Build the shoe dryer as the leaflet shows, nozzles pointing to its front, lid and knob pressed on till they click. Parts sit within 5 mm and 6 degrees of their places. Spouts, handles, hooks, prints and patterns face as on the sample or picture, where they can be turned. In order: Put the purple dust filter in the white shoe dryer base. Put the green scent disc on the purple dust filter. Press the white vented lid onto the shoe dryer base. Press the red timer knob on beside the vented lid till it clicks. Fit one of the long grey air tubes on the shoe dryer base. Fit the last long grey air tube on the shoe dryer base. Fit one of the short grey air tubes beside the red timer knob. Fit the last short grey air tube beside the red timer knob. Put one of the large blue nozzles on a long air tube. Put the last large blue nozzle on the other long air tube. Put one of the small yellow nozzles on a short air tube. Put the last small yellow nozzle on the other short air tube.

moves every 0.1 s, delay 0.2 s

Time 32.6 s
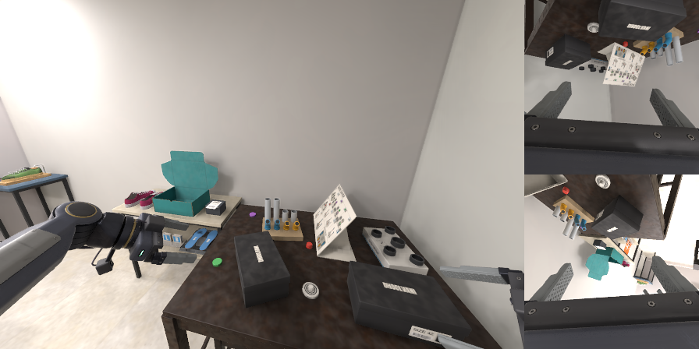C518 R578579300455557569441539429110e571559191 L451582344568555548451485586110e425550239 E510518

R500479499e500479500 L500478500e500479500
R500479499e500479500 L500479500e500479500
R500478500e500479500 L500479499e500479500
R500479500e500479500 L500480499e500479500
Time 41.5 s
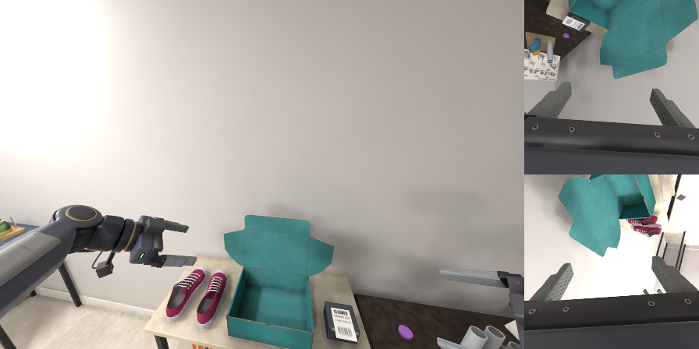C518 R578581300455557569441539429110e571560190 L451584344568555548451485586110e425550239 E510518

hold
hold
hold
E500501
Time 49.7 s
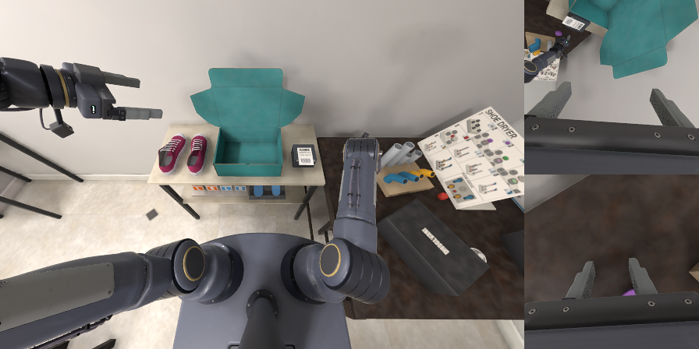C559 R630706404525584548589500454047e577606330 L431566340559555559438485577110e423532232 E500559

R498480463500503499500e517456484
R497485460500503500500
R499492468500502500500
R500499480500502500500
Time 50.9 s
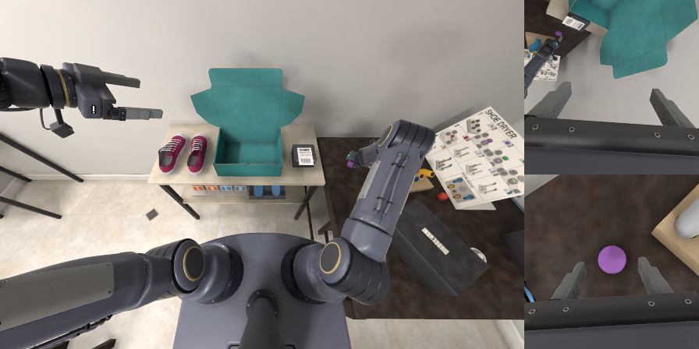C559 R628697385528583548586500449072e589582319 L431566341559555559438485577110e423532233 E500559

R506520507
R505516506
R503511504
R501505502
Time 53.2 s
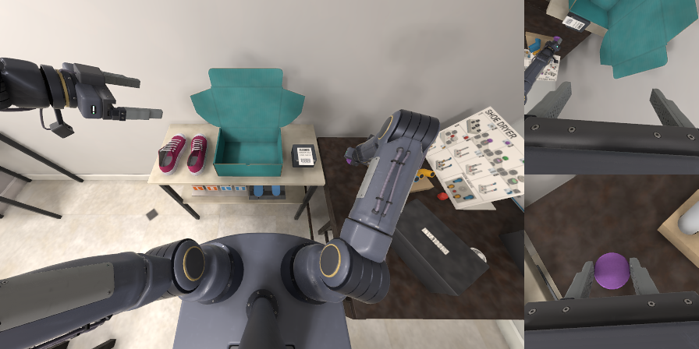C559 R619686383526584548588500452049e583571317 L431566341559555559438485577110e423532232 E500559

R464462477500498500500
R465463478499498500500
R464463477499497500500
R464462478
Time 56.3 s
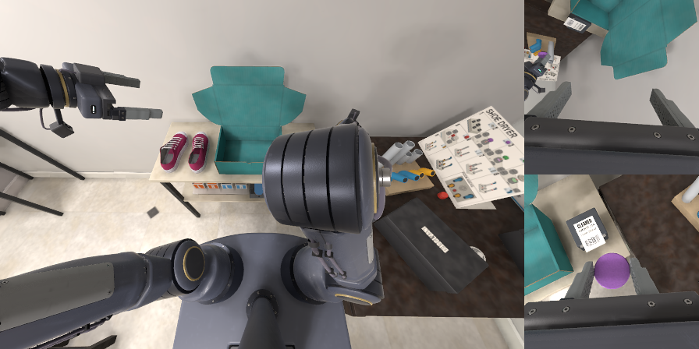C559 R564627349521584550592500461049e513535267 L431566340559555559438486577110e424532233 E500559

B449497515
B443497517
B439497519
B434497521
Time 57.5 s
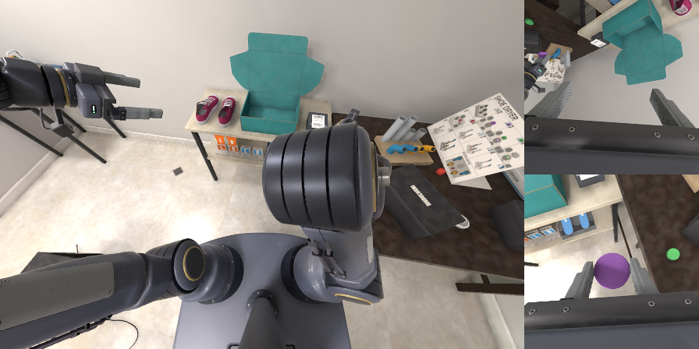C559 R564627349521584550592500461049e514536270 L431566341559555559438485577110e424532237 E500559

B450498515
B457498514
B464498511
B473499508
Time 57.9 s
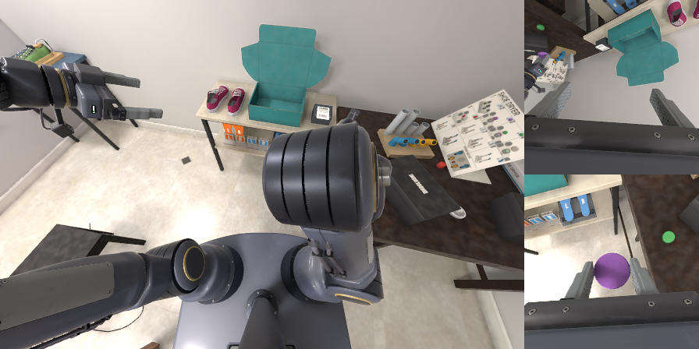C559 R564627349521584550592500461049e513536269 L431566341559555559438485577110e424532236 E500559

B482499505
B491499503
B496495499
B494484492
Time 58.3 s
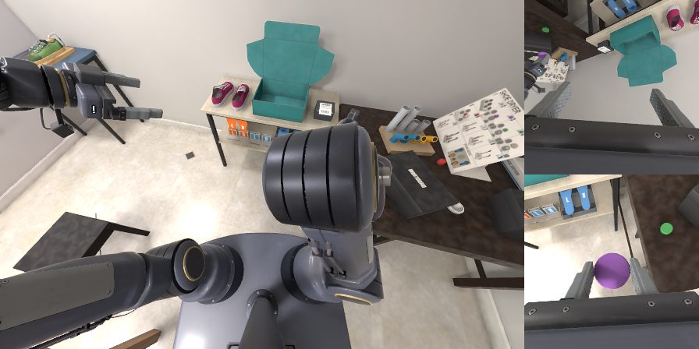C559 R564627350521584550592500461049e513536268 L431565341559555559438485577110e424532234 E500559

B489468484
B484456478
B481449474
B480447473
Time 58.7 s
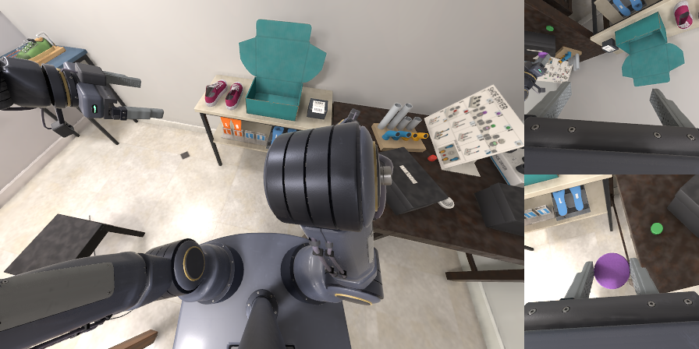C559 R565627349521584550592500461049e513535267 L432566341560555559438486577110e423532232 E500559

B482451475
B485459479
B490473485
B496487493
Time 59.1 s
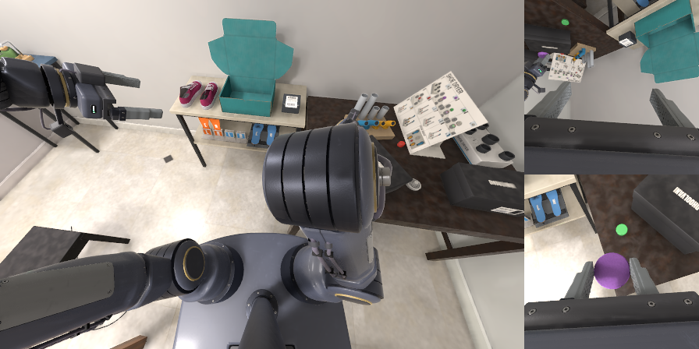C559 R564627349520584550592500462049e510536268 L431565341559555559438485577110e421532233 E500559

B500494499
B501492501
B501485502
B501477502
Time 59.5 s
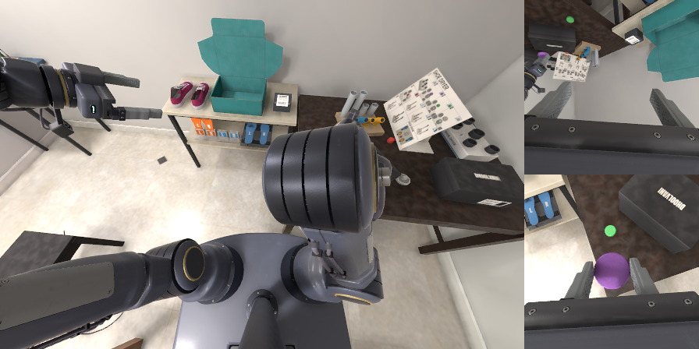C559 R564627349521584550592500462049e514536266 L431566341559555559437485577110e424531233 E500559

B501470503
B502464503
B502458504
B503452505
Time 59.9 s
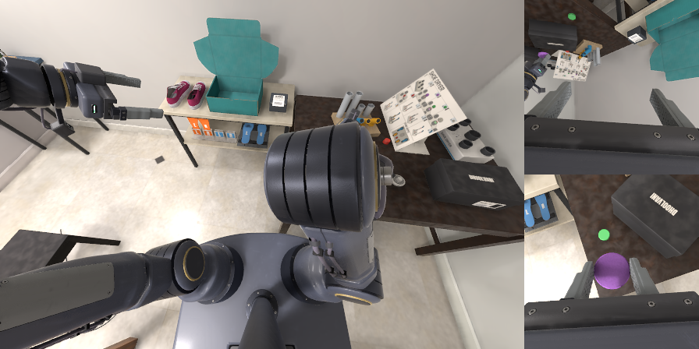C559 R564627349521584550592500461049e512535267 L431566341559555559438485577110e422532233 E500559

B503447505
B503443505
B503437506
B504435507
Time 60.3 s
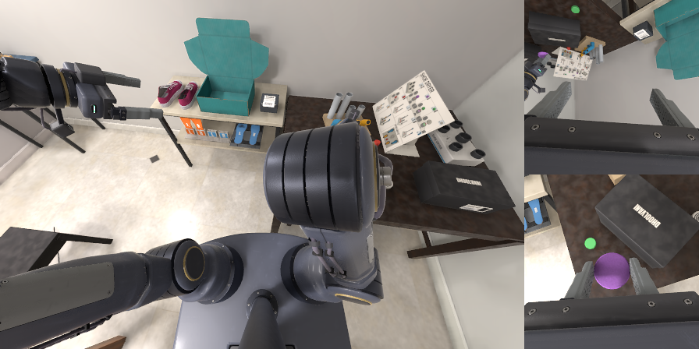C559 R564627349521584550592500461049e511535266 L431566341559555559438485577110e421532233 E500559

B504432507
B504429507
B504428506
B504426507
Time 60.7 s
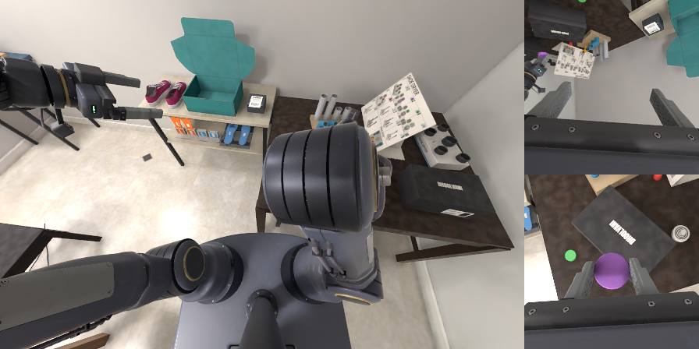C559 R564627349521584550592500461049e510536266 L431566341559555559438485577110e420532233 E500559

B504425507
B504423508
B504425507
B504426507
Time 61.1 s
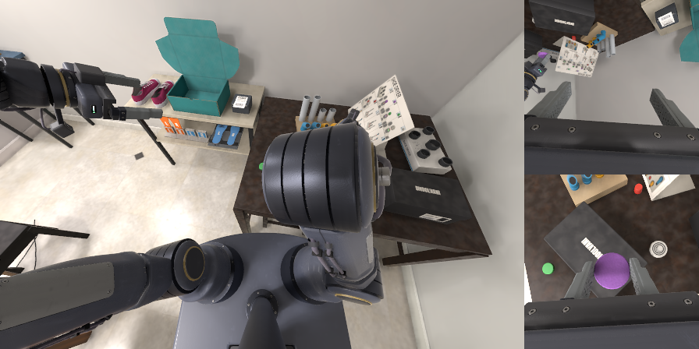C559 R564627349521584550592500461049e510536266 L431566341559555559438485577110e420532233 E500559

B504430506
B504432506
B504436506
B504438506
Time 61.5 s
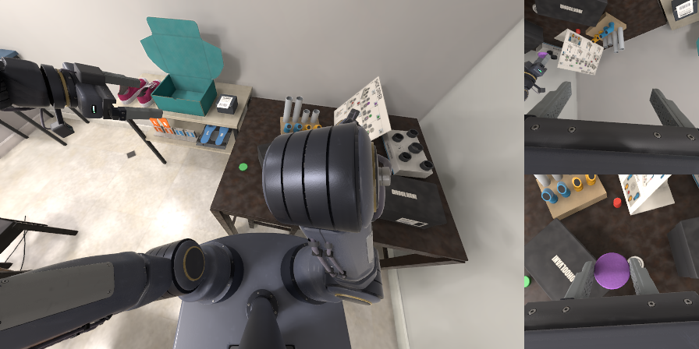C559 R564627349521584550592500462049e509536266 L431566341559555559438485577110e420532233 E500559

B503443506
B503449505
B503453505
B502460504
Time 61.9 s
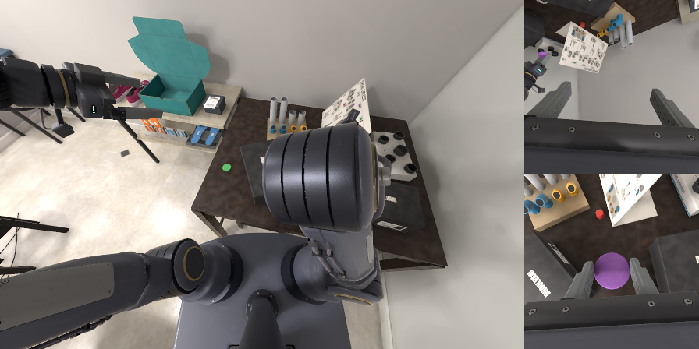C559 R564627349520584550592500462049e510536266 L431566341559555559438485577110e420532233 E500559

B501466503
B501472502
B501479502
B501485501
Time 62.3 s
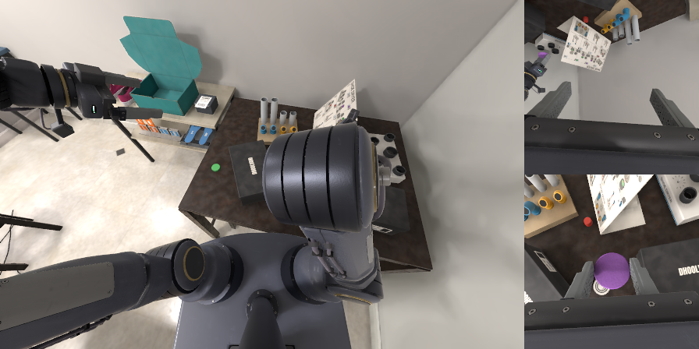C559 R564627349521584550592500462049e512536266 L431566341559555559438485577110e422532233 E500559

hold
hold
hold
hold
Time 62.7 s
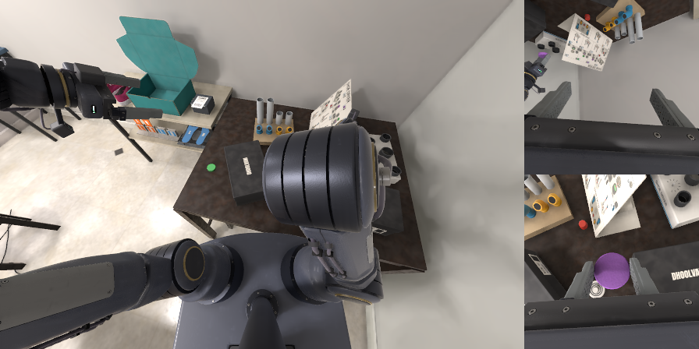C559 R564627349520584550592500462049e513536266 L431565341559555559438485577110e423532233 E500559

hold
hold
B501495501
B503482504
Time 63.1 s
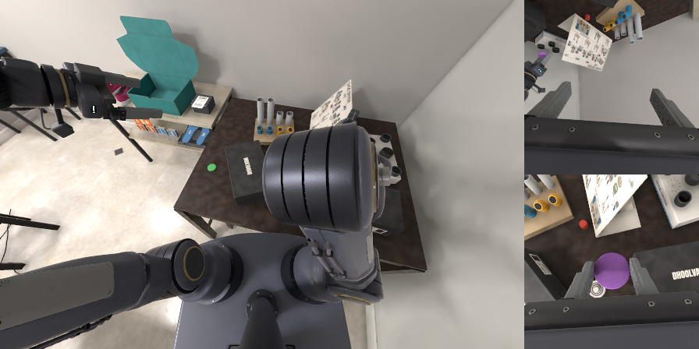C559 R564627349521584550592500461049e513536266 L431566341559555559438485577110e424532233 E500559

B505466507
B506457508
B505459508
B504471506
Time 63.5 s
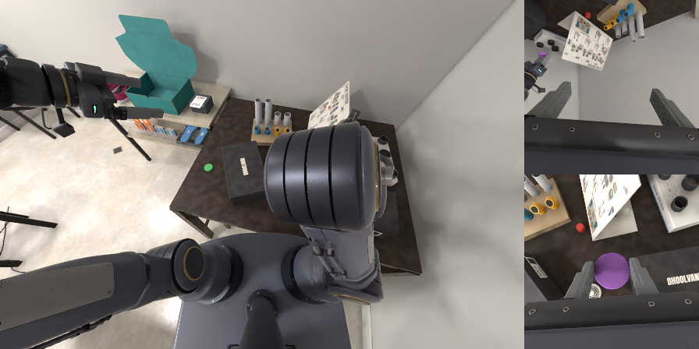C559 R565627349521584550592500461049e513535266 L432566341560555559438485577110e422532233 E500559

B502487503
hold
hold
hold
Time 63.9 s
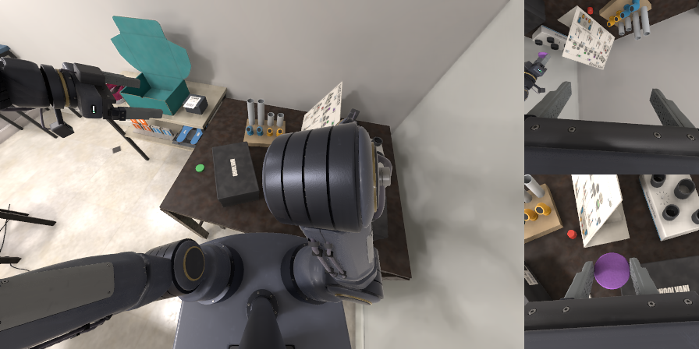C559 R563627349520584550592501462049e512536266 L431565341559555559438485577110e422532233 E500559

hold
hold
hold
hold
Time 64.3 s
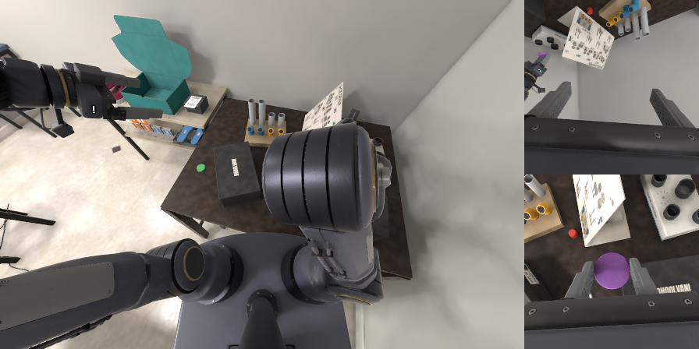C559 R564627349521584550592500461049e513536266 L431566341559555559438485577110e423532233 E500559

R509504503
R520510508500501500500
R533516513500502500500
R541520516500502500500
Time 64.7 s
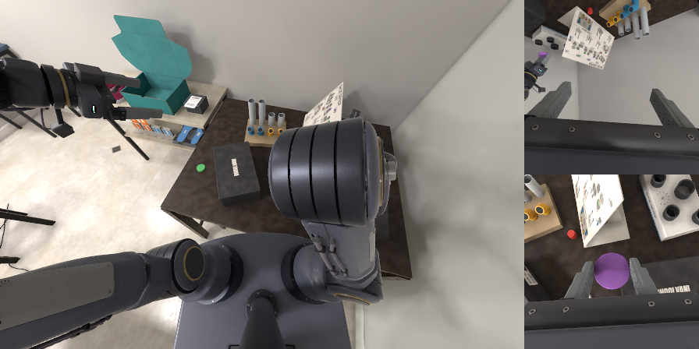C559 R566628351521584550592500461049e515535268 L431566341559555559438485577110e424532233 E500559

R547522519500503500500
R548522520500503500500
R548522520500503500500e546510537
R548522519501503500500e542514534
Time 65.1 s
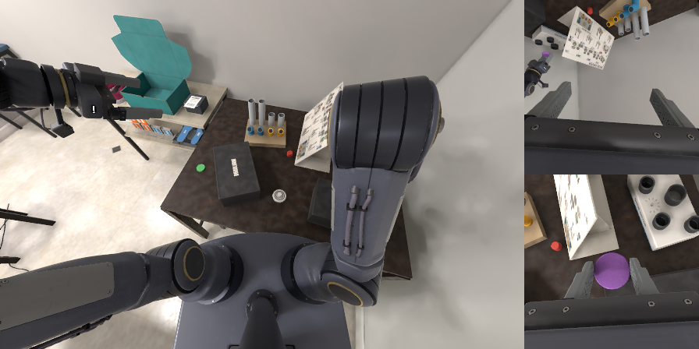C559 R583637358523584549591500458049e531534282 L431566341559555559438485577110e423532233 E500559

R548522519501503500500e538518533
R549522520500503500500e536523532
R547521520500503500500e531526531
R547522520500504500500e528529531
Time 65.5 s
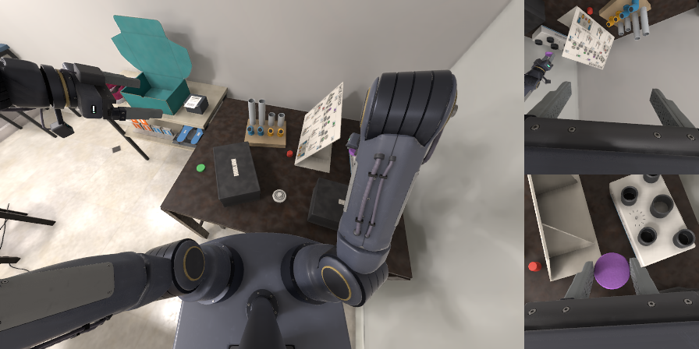C559 R603647366525584548589500454049e549540297 L431566341559555559438485577110e423532233 E500559

R546522520500504500500e526532530
R547523520500504500500e524536529
R546523520501504500500e523539527
R547523520501504500500
